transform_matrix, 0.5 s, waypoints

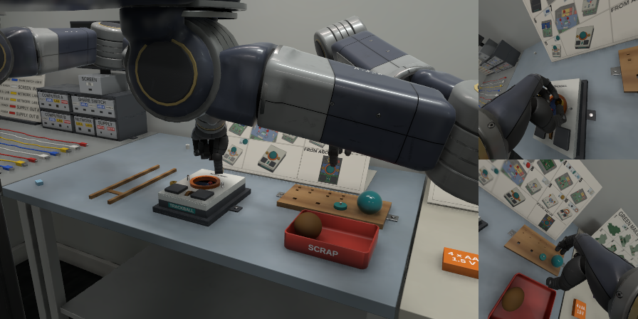R 458 -295 153, 0 0 -100, 100 0 0, 63, tips 15 8 124, 24 85 125, 7 86 126, -10 40 66, -21 40 59. L 429 -36 77, 0 0 -100, -83 -55 0, 6, tips 18 -32 106, 19 -60 108, 6 -45 63, -10 -43 56, -22 -42 51. Base. Camera -270 -466 382, 83 45 -32, 48 -88 0
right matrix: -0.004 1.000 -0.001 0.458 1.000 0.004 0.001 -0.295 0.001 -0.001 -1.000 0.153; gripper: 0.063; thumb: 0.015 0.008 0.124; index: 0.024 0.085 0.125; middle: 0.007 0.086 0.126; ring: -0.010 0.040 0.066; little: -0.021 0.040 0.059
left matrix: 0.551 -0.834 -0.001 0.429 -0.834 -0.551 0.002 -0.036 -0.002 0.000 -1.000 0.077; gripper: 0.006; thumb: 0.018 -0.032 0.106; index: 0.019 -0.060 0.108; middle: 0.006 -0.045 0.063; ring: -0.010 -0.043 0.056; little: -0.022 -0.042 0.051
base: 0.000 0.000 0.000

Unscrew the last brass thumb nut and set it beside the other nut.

right matrix: -0.005 1.000 -0.001 0.458 1.000 0.005 0.000 -0.294 0.000 -0.001 -1.000 0.152; little: -0.022 0.039 0.059
left matrix: 0.025 -1.000 -0.006 0.478 -1.000 -0.025 0.002 0.051 -0.002 0.006 -1.000 0.072; gripper: 0.000; thumb: 0.018 -0.037 0.104; index: 0.019 -0.055 0.105; little: -0.021 -0.041 0.051
